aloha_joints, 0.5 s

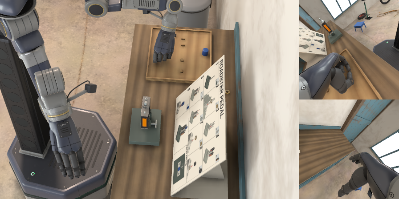R joints 41 33 9 118 -9 -114 -1, 341 -500 312, 0 0 -100, 57 -82 0, 96, tips 15 -12 123, 21 106 124, 4 106 125, -13 107 122, -28 104 102. L joints 16 19 -2 66 36 -98 -99, 418 189 10, -11 0 -99, -3 100 1, 0, tips 18 -35 107, 20 -55 109, 6 -44 66, -10 -41 59, -21 -41 54. Torso joints 670. Base. Camera 715 -1166 1524, -14 60 -79, 97 25 1
[0.272, 0.337, -0.038, 1.149, 0.621, -1.709, -1.726, 0.00, 0.018, -0.035, 0.107, 0.020, -0.055, 0.109, 0.006, -0.044, 0.066, -0.010, -0.041, 0.059, -0.021, -0.041, 0.054, 0.708, 0.582, 0.162, 2.061, -0.153, -1.986, -0.024, 1.00, 0.015, -0.012, 0.123, 0.021, 0.106, 0.124, 0.004, 0.106, 0.125, -0.013, 0.107, 0.122, -0.028, 0.104, 0.102, 0.670, 0.000, 0.000, 0.000]

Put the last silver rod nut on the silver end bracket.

[0.272, 0.340, -0.036, 1.213, 0.628, -1.764, -1.687, 0.00, 0.019, -0.046, 0.102, 0.021, -0.045, 0.103, 0.006, -0.045, 0.063, -0.010, -0.043, 0.056, -0.022, -0.042, 0.052, 0.708, 0.582, 0.162, 2.061, -0.153, -1.987, -0.024, 1.00, 0.015, -0.012, 0.123, 0.021, 0.106, 0.124, 0.004, 0.106, 0.125, -0.013, 0.107, 0.122, -0.028, 0.104, 0.102, 0.670, 0.000, 0.000, 0.000]
